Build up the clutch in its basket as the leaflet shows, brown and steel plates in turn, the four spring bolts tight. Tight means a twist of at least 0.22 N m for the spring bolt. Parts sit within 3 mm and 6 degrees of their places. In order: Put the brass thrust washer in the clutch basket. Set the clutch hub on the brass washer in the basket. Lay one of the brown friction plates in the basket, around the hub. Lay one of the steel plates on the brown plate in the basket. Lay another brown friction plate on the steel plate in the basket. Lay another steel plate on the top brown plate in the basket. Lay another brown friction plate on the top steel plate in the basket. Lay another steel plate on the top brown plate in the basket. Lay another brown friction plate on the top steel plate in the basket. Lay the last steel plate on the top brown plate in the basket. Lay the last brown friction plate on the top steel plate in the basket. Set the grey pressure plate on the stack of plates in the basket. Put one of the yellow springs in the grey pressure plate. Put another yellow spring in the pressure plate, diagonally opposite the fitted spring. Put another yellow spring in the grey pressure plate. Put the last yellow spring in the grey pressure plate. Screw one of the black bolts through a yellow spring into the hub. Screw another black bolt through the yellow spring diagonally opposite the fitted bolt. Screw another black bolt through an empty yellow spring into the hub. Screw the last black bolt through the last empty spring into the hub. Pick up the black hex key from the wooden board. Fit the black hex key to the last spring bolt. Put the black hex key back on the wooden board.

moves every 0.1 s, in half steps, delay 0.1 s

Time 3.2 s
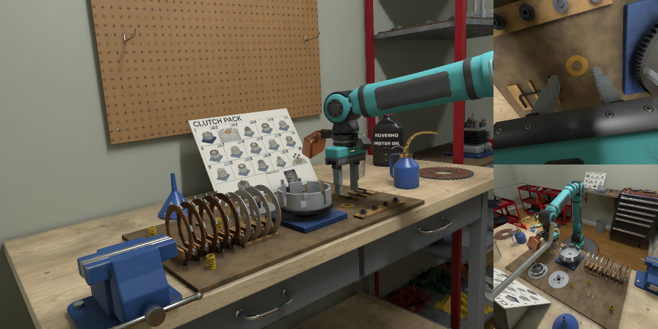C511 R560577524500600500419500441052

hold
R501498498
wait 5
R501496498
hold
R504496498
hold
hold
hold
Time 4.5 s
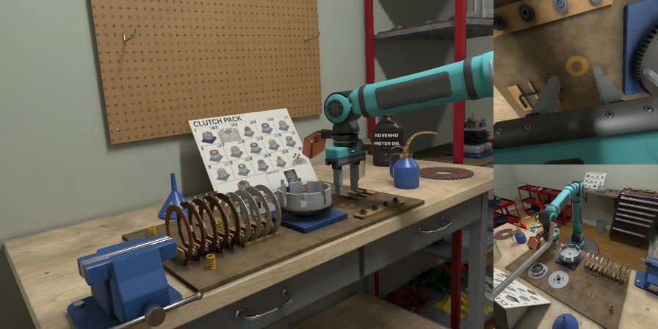C511 R560577524500600500419500441052

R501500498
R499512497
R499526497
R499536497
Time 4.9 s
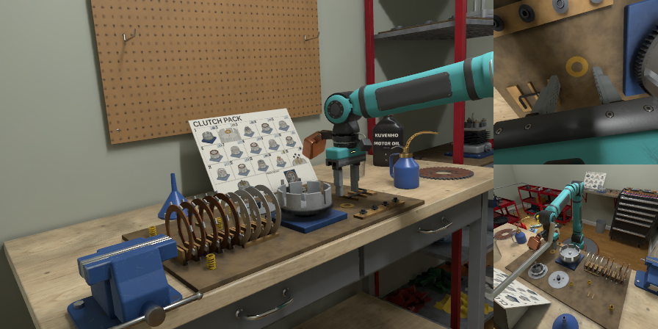C511 R560578524500600500419500441052

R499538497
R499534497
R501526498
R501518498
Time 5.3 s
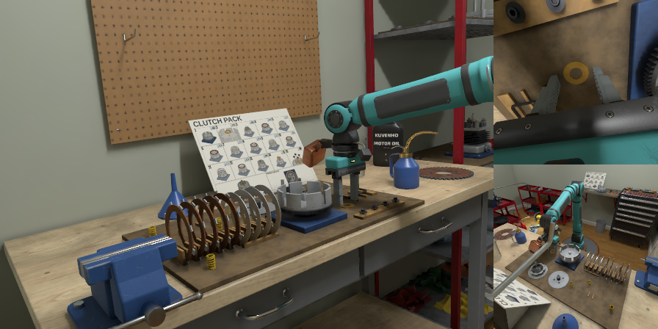C511 R560585524500600500419500441052

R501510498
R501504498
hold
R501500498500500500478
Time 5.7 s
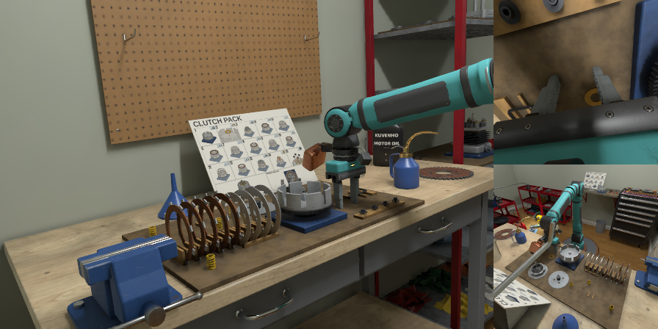C511 R560587524500600500419500441052

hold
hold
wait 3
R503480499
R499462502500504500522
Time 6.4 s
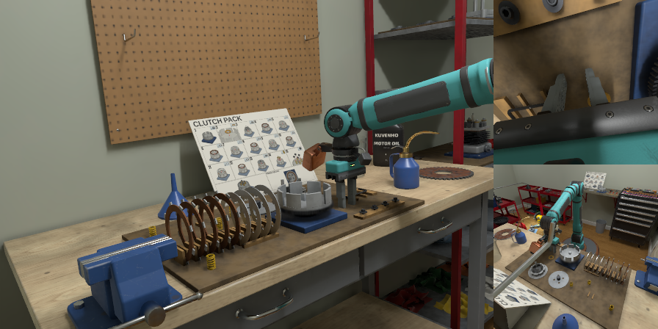C511 R560587524500600500419500441030

R482450509500522500500
R462452518500542500500
R441464528500562500500
R434476531500570500500
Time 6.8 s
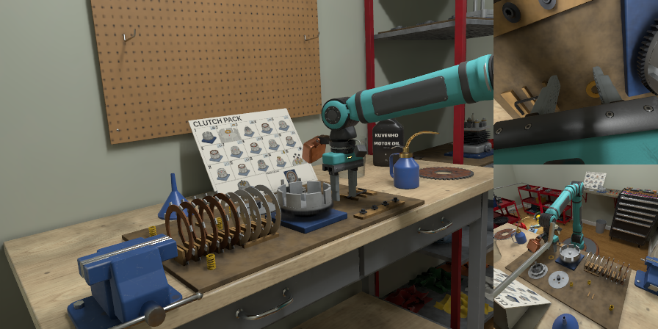C511 R556580526500600500411500454052

R441486528500562500500
R455492521500548500500
R473494511500530500500
hold
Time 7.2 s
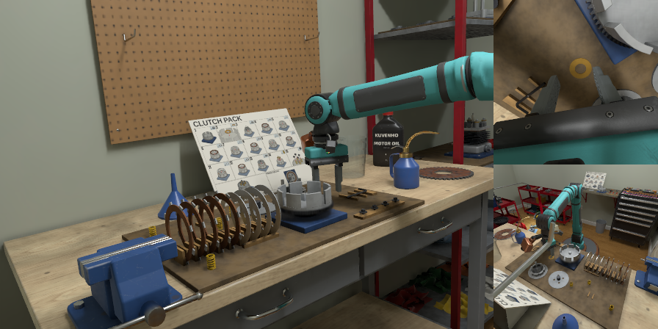C511 R547578530500600500401500483052

hold
hold
hold
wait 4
R504512498
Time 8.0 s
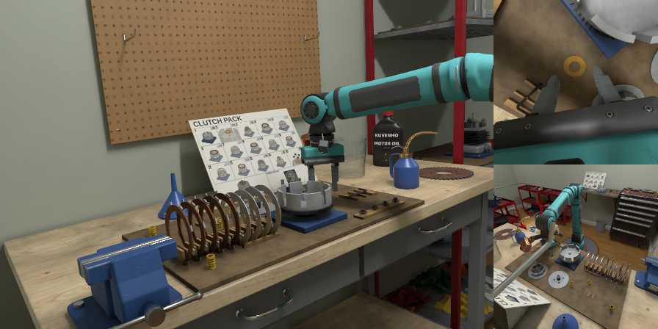C511 R545577531500600500401500490052

R504528498
R504538498
R504538498
R504532498
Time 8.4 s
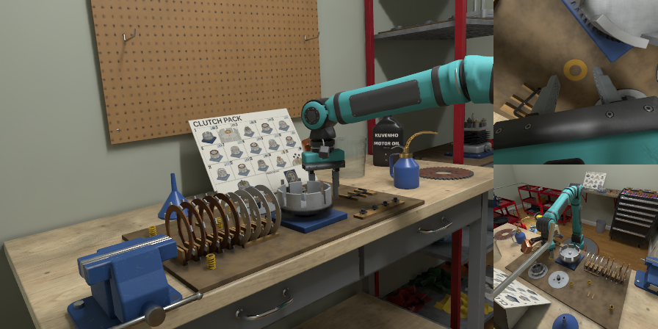C511 R546582531500600500401500490052

R504526498
R503518499
R501510498
hold
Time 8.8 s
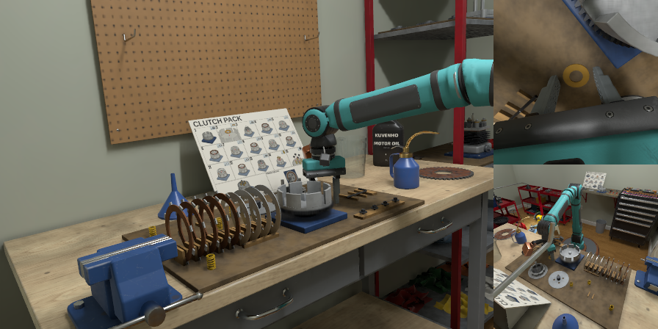C511 R546587531500600500401500490052

R501500498
hold
R501500498500500500478
hold
hold
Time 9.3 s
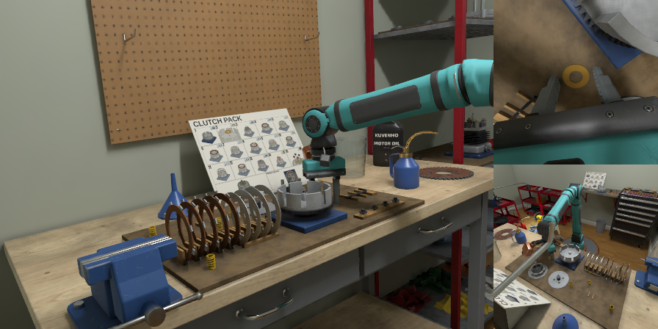C511 R546587531500600500401500490047

hold
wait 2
R501478498
R501452498
R500414493500498500500
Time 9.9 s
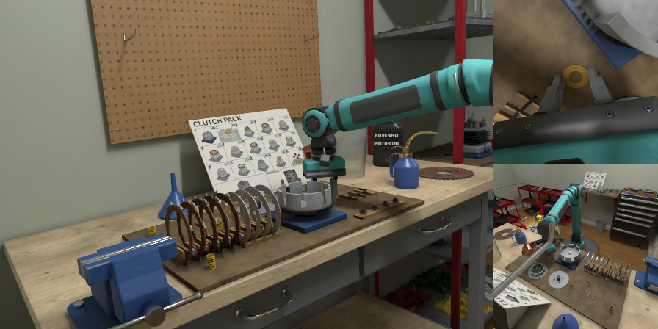C511 R546586531500600500401500490038

R494386484500496500500
R483376467500490500500
R469384448500486500500
R454416421500480500500
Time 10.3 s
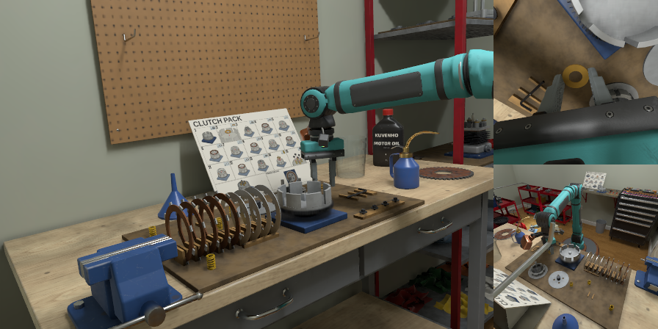C511 R545570529500600500401500488038

R441450401500476500500
R434478386499472502500
R434494386499472502500
R448510408499476502500
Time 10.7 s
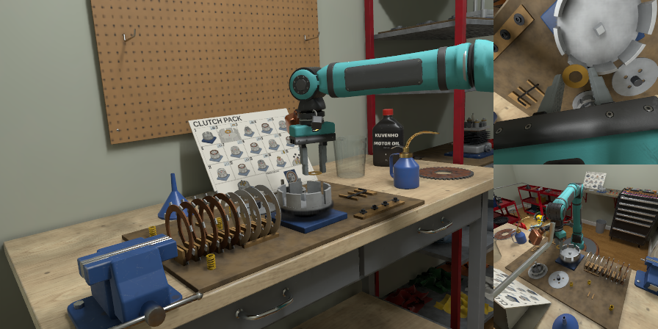C511 R535560514500600501403500475038

R466524436499484502500
R483522467
hold
R501502496
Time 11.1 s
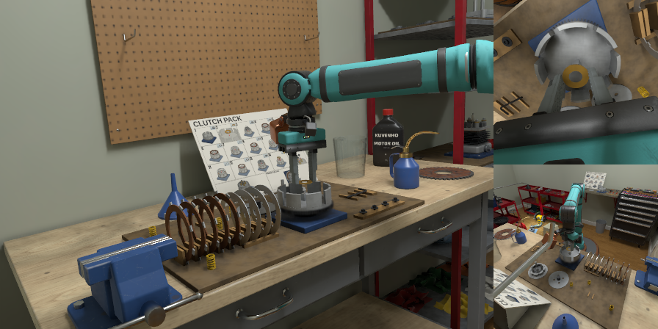C511 R528563502500600500407500465038

hold
hold
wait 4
R503506499
R502516501500498500500
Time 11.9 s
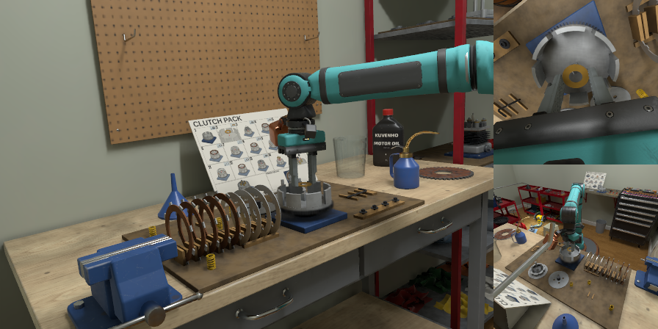C511 R528564502499600500407500464038

R502524501
R503526499
R503524499
R503518499500496500500
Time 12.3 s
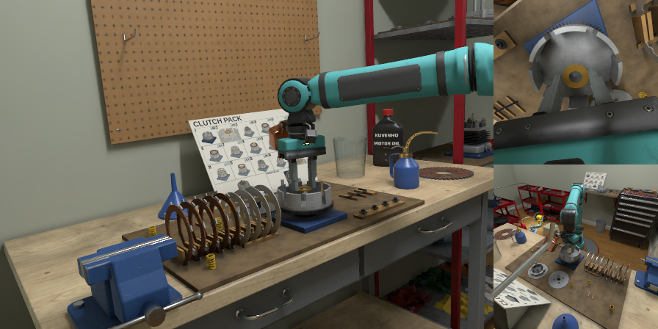C511 R528567502500600500407500464038

R503512499500476500500
R503508499500450500500
R503506499500430500500
R503504499500422500500
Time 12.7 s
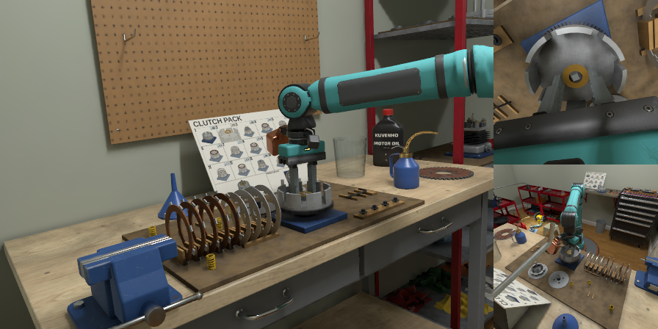C511 R528570502500600500412500453038

R503504499500420500500
R503504499499426502500
R503506499499446502500
R503510499
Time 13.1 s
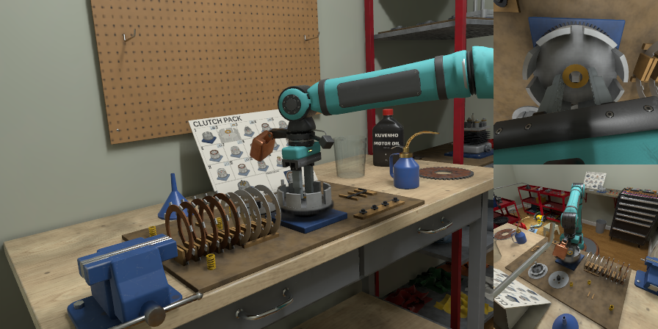C511 R528571502500600500441500419038

R503510499
R503508499500496500510
hold
hold
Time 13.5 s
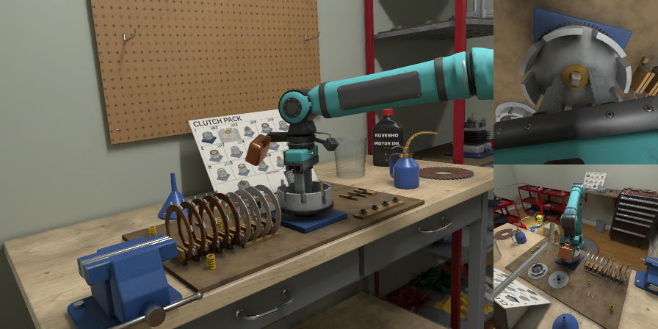C511 R528573502500600500452500412048

hold
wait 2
R502476501
R501454503500502500500
R499432523502504501500
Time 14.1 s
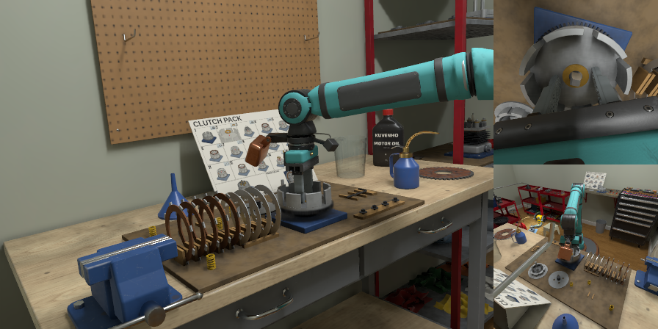C511 R528572502500600500452500412048

R498426549502508501540
R496444586500512500540
R496470615500516500540
R494490633500520500540
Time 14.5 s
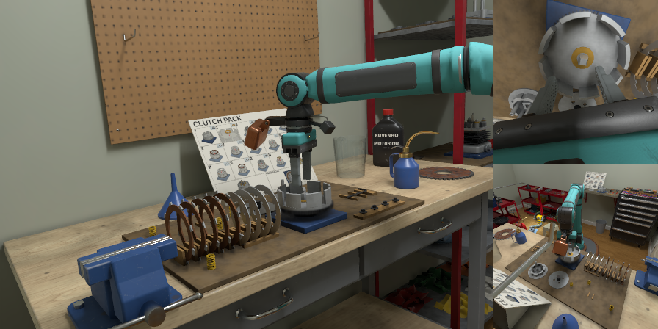C511 R527562508500600500449500414069

R495500638500520500522
R495508638500520500500
R494518635500520500500
R494526633503520499500
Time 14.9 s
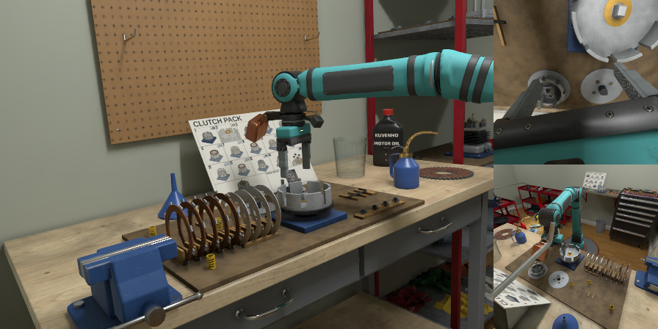C511 R526562533500600499439499421110

R495530626503520499500
R496528603503516499500
R497522577500512500500
R499512545
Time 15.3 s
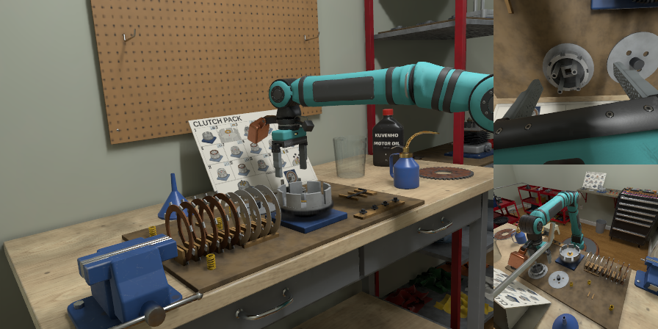C511 R525567553500600500431500428110

hold
hold
hold
R503498499
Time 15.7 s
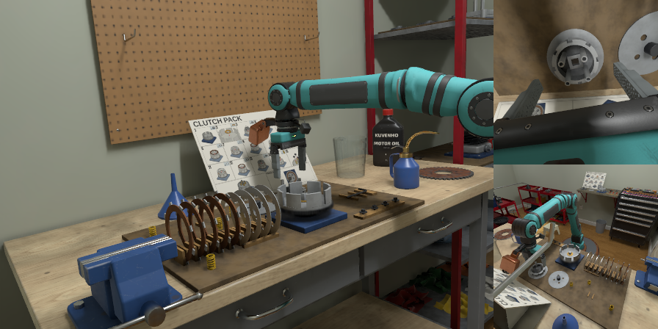C511 R525568557500600500429500430110

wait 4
R501514498
R501530498
R501550498
R503560499502500501500
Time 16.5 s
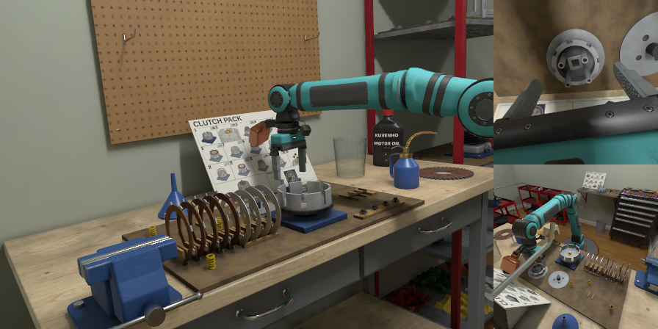C511 R525572557500600500429500429110

R504560498
R504552498
R501534498
R501520498
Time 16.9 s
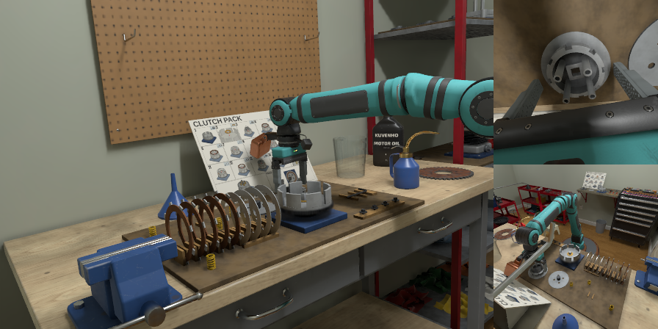C511 R525581557500600500429500429110

hold
hold
hold
R503498499500500500460
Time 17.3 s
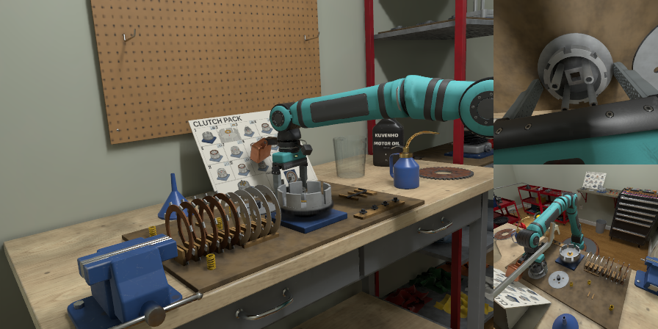C511 R525583557500600500429500429110

R503498499500500500460
R501498498500500500460
R501496498500500500460
R501496498500500500490
R501496498500500500490
R501496498500500500490
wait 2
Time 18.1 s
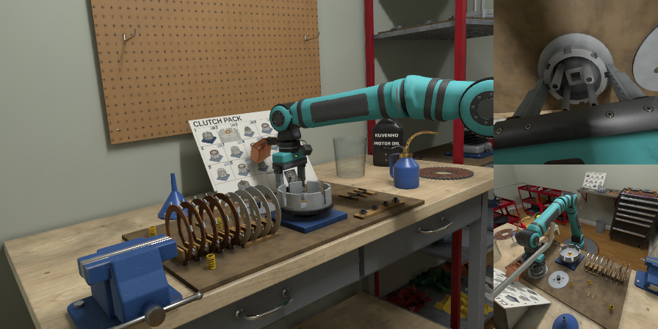C511 R525583557500600500429500430089

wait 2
R503476495
R503454488
R504426462500502500500
R504408436500504500500
R507398413500506500500
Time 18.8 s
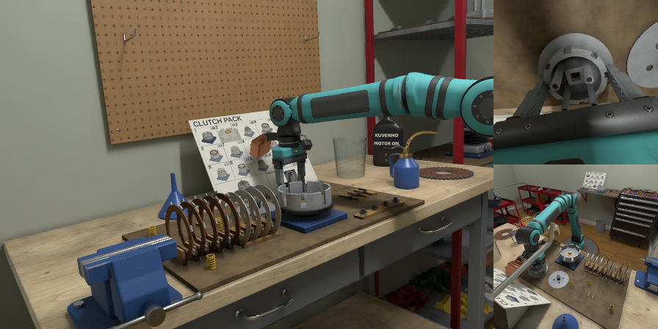C511 R525578555500600500429500430089

R509398403500508500500
R510414391502510501500
R509436379500510500500
R511460368500510500500
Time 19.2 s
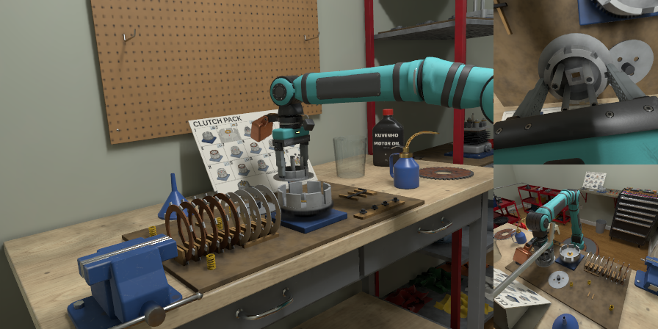C511 R526561538500600501425500433089

R511478361500510500500
R511490361500512500500
R511496368500512500500
R510496391
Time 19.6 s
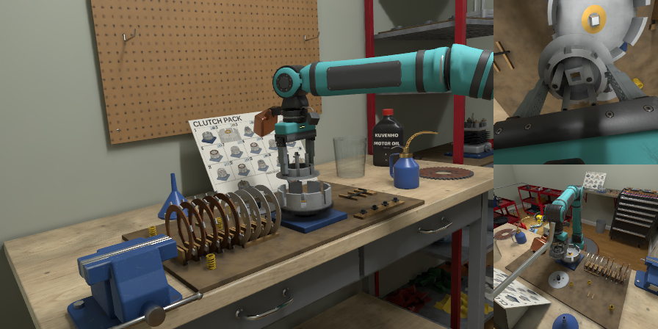C511 R527558518500600501422501438089

R509496417500506500500
R506496451
hold
hold
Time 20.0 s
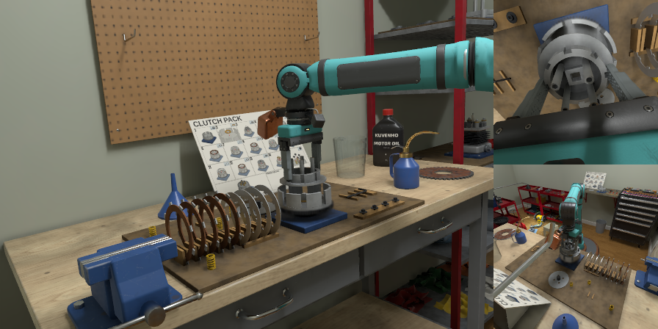C511 R528558503500600502419501441089

R504496498
hold
hold
hold
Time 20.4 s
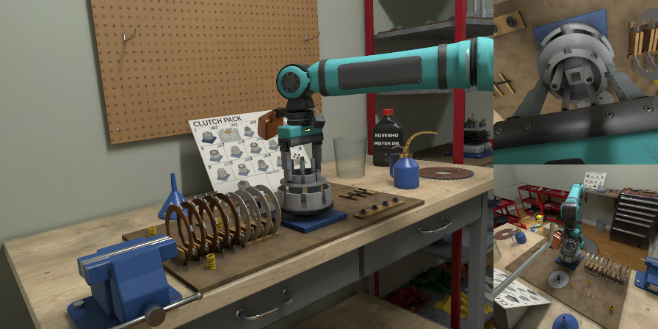C511 R528558502500600501419501441089

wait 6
R504514501
R504532501
R503544502
R503544499
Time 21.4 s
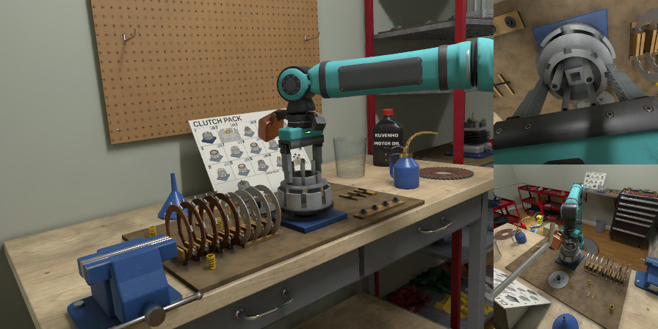C511 R528560502500600501419501441089

R503538499
R503530499
R503522499
R503514499499502502510
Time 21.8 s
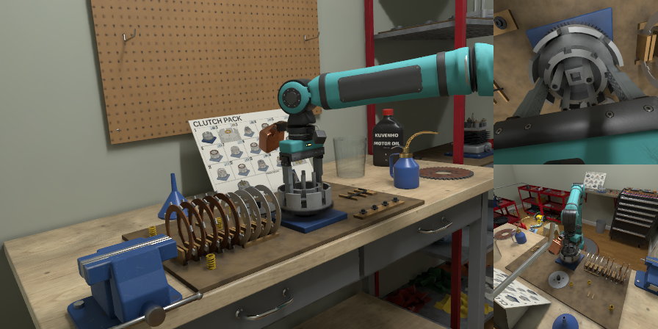C511 R528568502500600501419501441089

R503506499499502502506
R503500499500500500500
hold
hold
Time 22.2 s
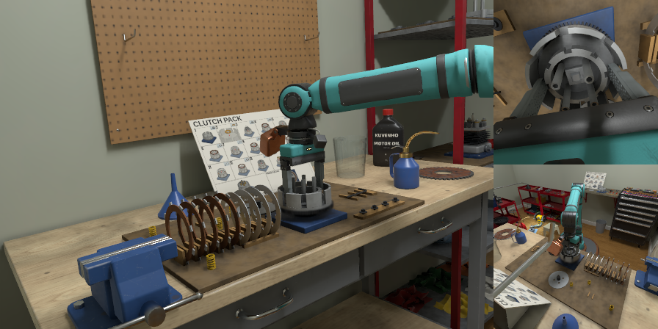C511 R528570502500600501419501442095

hold
R503476499
R501450498
R492418490503490499500
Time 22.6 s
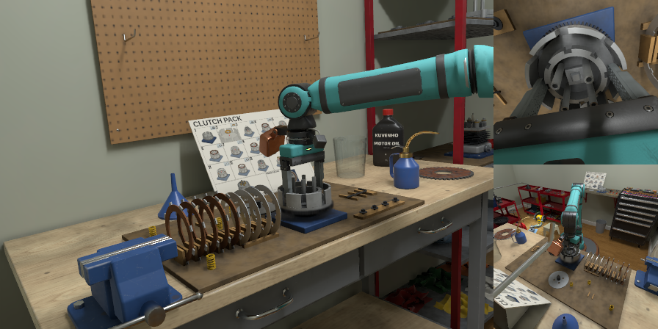C511 R528569502500600501419501441095

R479402477505478496460
R456414451512454489460
R433440427516434484460
R416464410520418480460
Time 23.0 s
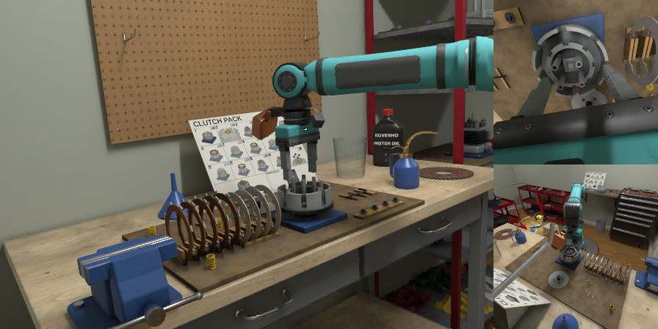C511 R525556499502600504426504433070

R409478406522412478472
R406484404523410479500
R406490404522410478500
R406492404522410478500
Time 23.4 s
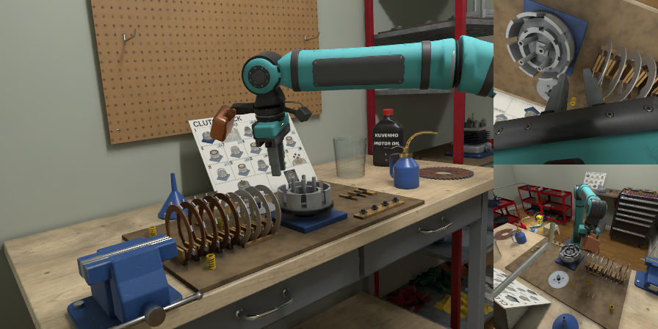C511 R510551484509598519467521408024

R406494404522410478500
R404494405520412480500
R408496410519416482500
R423498425517428485500
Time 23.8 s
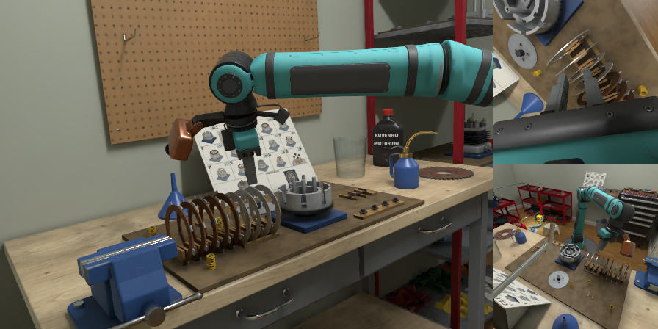C511 R491550467506593537526535410024

R442502442512446489500
R468500465509468494500
hold
hold
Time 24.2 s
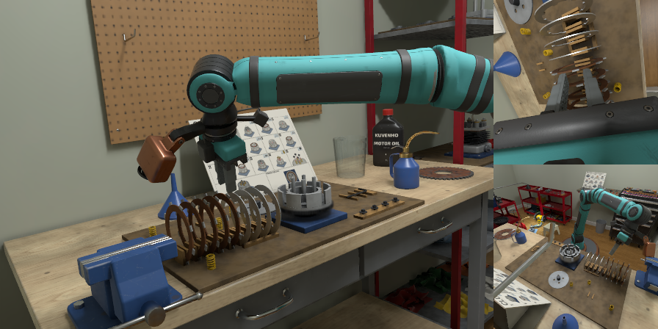C511 R482551458500589545553538424024

R501498498500498500500
hold
hold
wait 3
R502510508
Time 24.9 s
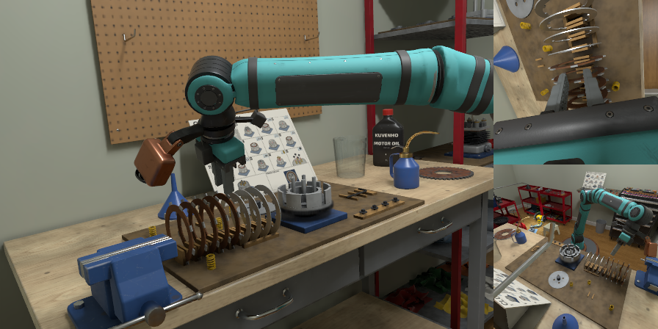C511 R481551457499589545555538425024

R502524516
R502530518
R503528517
R504520512
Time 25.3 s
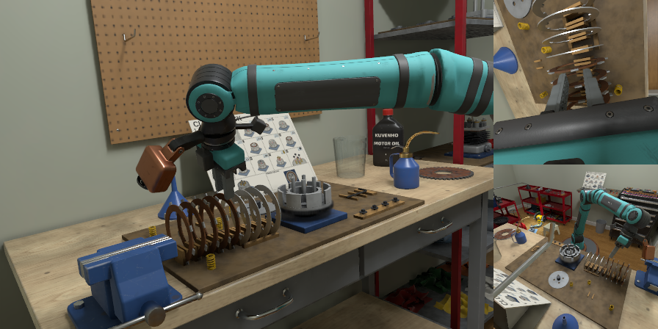C511 R481555460499589545555538425024

R503512509
hold
R502500501
R503498499500502500476
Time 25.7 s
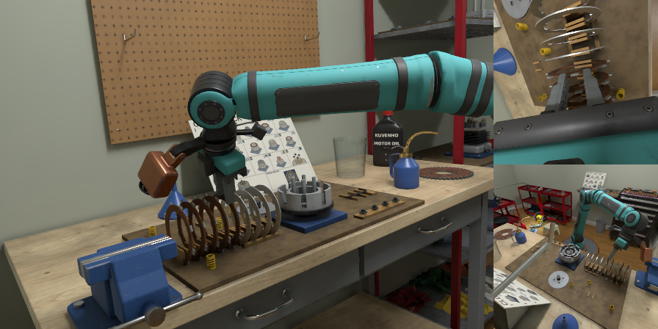C511 R481557461499589545555538425024

hold
hold
R502496501499500502500
hold
